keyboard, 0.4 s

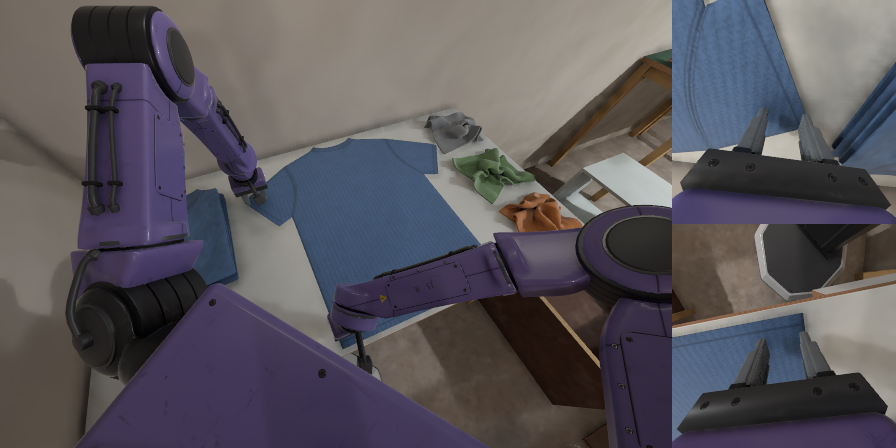R 34 639 113, 0 100 0, -93 0 -37, 44. L -261 641 512, -8 98 19, -93 0 -38, 44. Base. Head 29 57. Camera 1470, 0 84 54, 100 0 0

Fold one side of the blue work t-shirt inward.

R> f4 L> f5
